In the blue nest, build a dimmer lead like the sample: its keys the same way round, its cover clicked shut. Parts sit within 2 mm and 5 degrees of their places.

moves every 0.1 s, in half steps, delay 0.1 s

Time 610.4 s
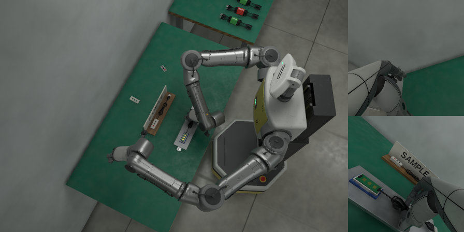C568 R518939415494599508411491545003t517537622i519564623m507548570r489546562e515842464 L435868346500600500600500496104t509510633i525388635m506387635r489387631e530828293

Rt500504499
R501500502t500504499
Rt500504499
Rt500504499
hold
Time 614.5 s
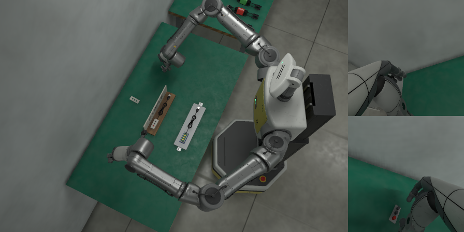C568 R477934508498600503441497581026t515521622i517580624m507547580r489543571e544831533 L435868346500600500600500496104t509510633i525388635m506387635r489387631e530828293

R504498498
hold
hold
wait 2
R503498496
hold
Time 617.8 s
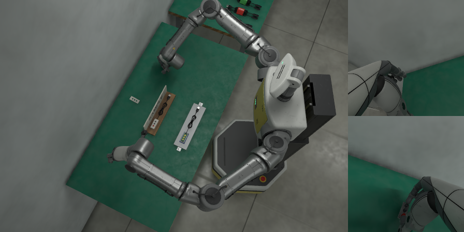C568 R475936506498600502441497581019t516526622i517574623m507547576r489544568e542832531 L435868346500600500600500496104t509510633i525388635m506387635r489387631e530828293

hold
hold
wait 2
R502470499
R502442499
R503416501
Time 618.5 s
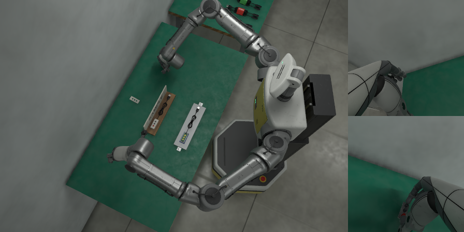C568 R475932506498600502441497581019t516526622i517574623m507547576r489544568e544829532 L435868346500600500600500496104t509510633i525388635m506387635r489387631e530828293

R503410494500502500500
R511418465502510499500
R519438432501518497500
R527464400499526498500
R530486381500532500500e430498417
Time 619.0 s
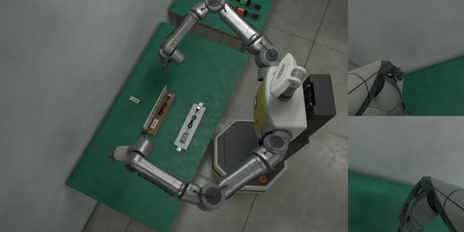C568 R477914500498600503447496585019t516526622i517574623m507547576r489544568e545821530 L435868346500600500600500496104t509510633i525388635m506387635r489387631e530828293

R535500372502534499500
R535500369502534499500
R536500371501534497500
R537502372499536498500
R537502372499536498500e446526388
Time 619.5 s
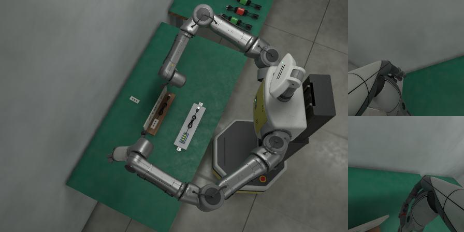C568 R486912465499600504477496597019t516526622i517574623m507547576r489544568e525823503 L435868346500600500600500496104t509510633i525388635m506387635r489387631e530828293

R537502372499534498500e455510375
R536500371500534500500e466500369
R536500371500534500500e475500366
R535500373499534498500e484506371
R536500375499534498500e493510373
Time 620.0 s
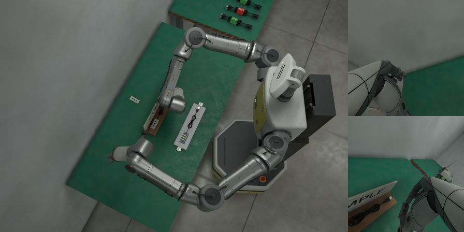C568 R495913432500600505508495600019t516526622i517574623m507547576r489544568e518824470 L435868345500600500600500496104t509510633i525388635m506387635r489387631e530828293

R535502376500534500500e499520381
R534508379498532501500
R531524391498528501500
R527542409497524499500
R521558433497518499500
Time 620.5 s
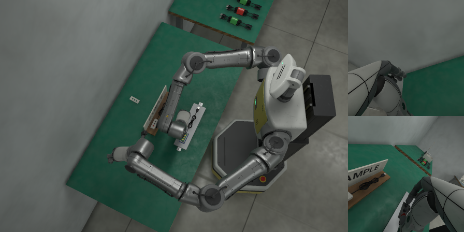C568 R503915404501600506533494594019t516526622i517574623m507547576r489544568e518829447 L435868345500600500600500496104t509510633i525388635m506387635r489387631e530828293

R514566454498512501500
R510568472
R507562483
R505546493
R505528497
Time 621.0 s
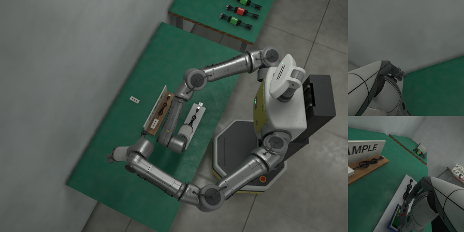C568 R506932392502600506542494591019t516526622i517574623m507547576r489544568e520846434 L435868346500600500600500496104t509510633i525388635m506387635r489387631e530828293

R504512500
R503504501
hold
hold
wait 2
R503498505
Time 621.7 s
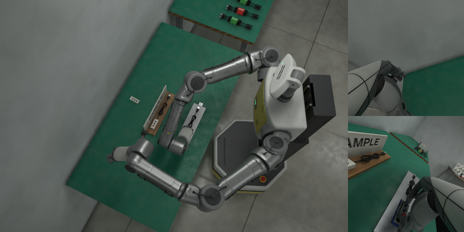C568 R506935391502600505542495591019t516526622i517574623m507547576r489544568e520847434 L435868345500600500600500496104t509510633i525388635m506387635r489387631e530828293

hold
hold
hold
R504502503502500508500
R504506503502500517500
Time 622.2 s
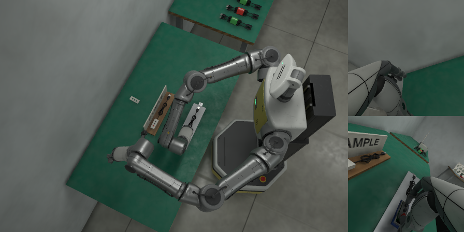C568 R506935391502600505542495591019t516526622i517574623m507547576r489544568e520847435 L435868346500600500600500496104t509510633i525388635m506387635r489387631e530828293

R505506502
R504504503
R505502502
R505502502
R504500503500500491500
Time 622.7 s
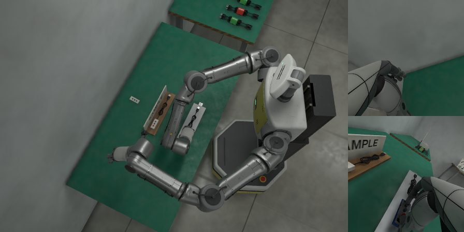C568 R507937392495600506542497591019t516526622i517574623m507547576r489544568e520847434 L435868346500600500600500496104t509510633i525388635m506387635r489387631e530828293

R497500504499500485500
R496500502498500488500
hold
hold
hold
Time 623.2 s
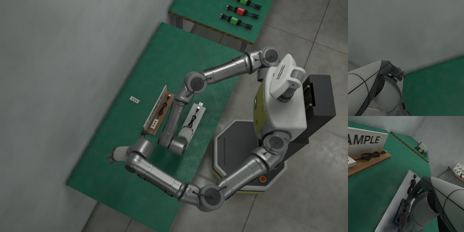C568 R506937392503600505542494591019t516526622i517574623m507547576r489544568e520849434 L435868346500600500600500496104t509510633i525388635m506387635r489387631e530828293

Rt500501500i500499500
Rt500500499i500499500
Rt500499500i500501500
Rt500499500
Rt500499501i500502500
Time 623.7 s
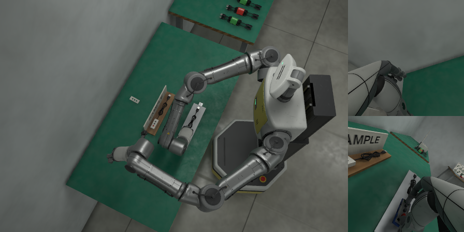C568 R506937392502600505542494591020t515525622i517575624m507547576r489544568e520849434 L435868346500600500600500496104t509510633i525388635m506387635r489387631e530828293

Rt500498500
Ri500502500
Ri500502500m500500501r500500501
Rm500500502r500500502
Rm500500503r500499503
hold
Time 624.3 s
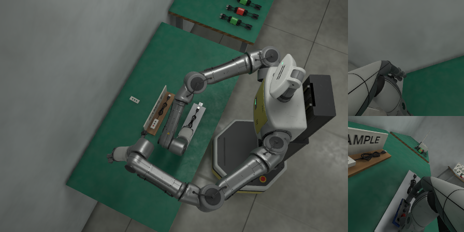C568 R506937392502600505542494591024t515523622i517578624m507547578r489544569e520849434 L435868346500600500600500496104t509510633i525388635m506387635r489387631e530828293

hold
R502472504t500503501i500496500m500500501r500500501
R502444504t500501500i500498499
R503420501t500502500i500498499m500500499r500500499
R501412502500504500500t500502500i500499500m499500500r500500501
R484414517500524500500i500498500r500500499
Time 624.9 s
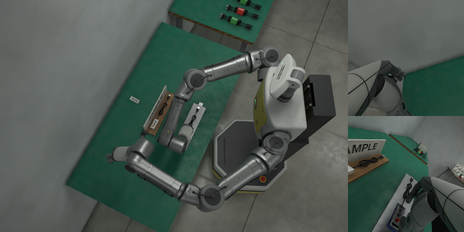C568 R506927392502600505542495591021t515524622i517575623m507547580r489543571e519842436 L435868346500600500600500496104t509510633i525388635m506387635r489387631e530828293

R466428534499546498500m500500499r500500498
R443458550499574498500i500500501m500500501r500501500
R427484563499594498500t500501500r500500501
R422500570499604498500
R421502573497606499500i500499499
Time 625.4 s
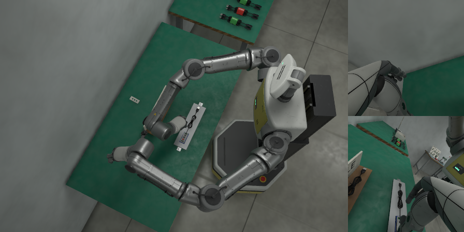C568 R495913400504600503579495560018t516526622i517575624m506547580r489544571e517839448 L435868346500600500600500496104t509510633i525388635m506387635r489387631e530828293

R422500572498606501500i500499499
R422500572498604501500
R424500571498604501500
R422502572499606503500e504526581
R424502571497606504500e509516590
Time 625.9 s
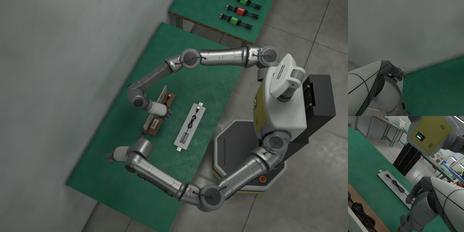C568 R472913419505600497592494462017t516527622i517574623m506547580r489543571e515850473 L435868346500600500600500496104t509510633i525388635m506387635r489387631e530828293

R424500571497606504500e513512595
R424500571497606504500e518508595
R423502569499606503500
R422500567500604504500
R426506566500602504500
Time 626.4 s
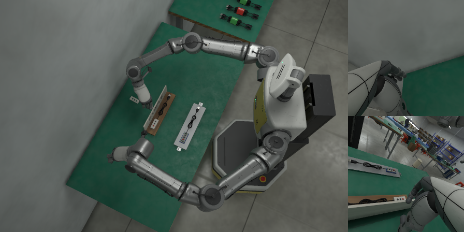C568 R453913435500600495532495406017t516527622i517574623m506547580r489543571e519851493 L435868346500600500600500496104t509510633i525388635m506387635r489387631e530828293

R431520563498592505500
R438536555498578505500
R452554543500558504500
R466564529499540503500
R481566519501522502500
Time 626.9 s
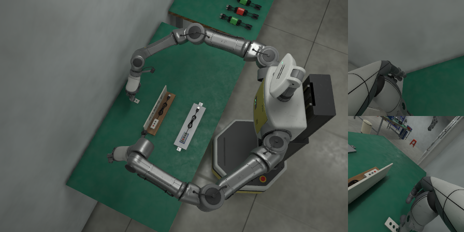C568 R436920449496600497460496409017t516527622i517574623m506547580r489543571e523852505 L435868346500600500600500496104t509510633i525388635m506387635r489387631e530828293

R490560512501512502500
R497544506
R499528503
R503514501
hold
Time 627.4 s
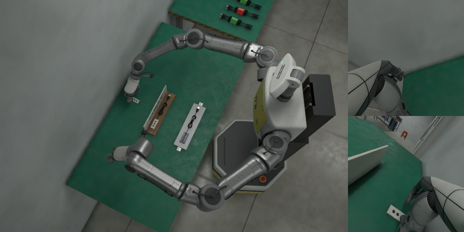C568 R432933452496600497450496414017t516527622i517574623m506547580r489543571e523860503 L435868346500600500600500496104t509510633i525388635m506387635r489387631e530828293

hold
hold
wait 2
R502498499
hold
hold
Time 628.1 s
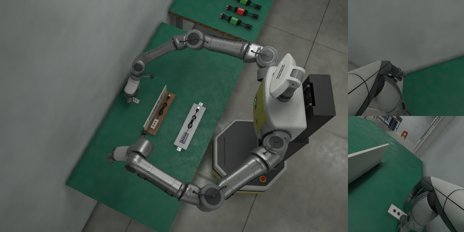C568 R432934452495600498450496414017t516527622i517574623m506547580r489543571e523861503 L435868346500600500600500496104t509510633i525388635m506387635r489387631e530828293

R504496500
hold
R503500501
R503516501
R504530500
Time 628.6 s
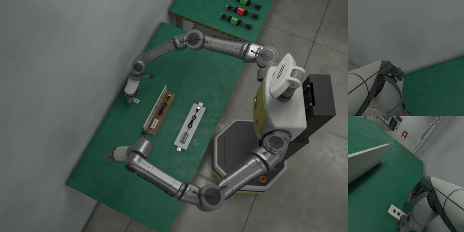C568 R432934452495600498450496414017t516527622i517574623m506547580r489543571e523861503 L435868346500600500600500496104t509510633i525388635m506387635r489387631e530828293

R504534500501500502500
R504530500
R504522500
R503512501
hold
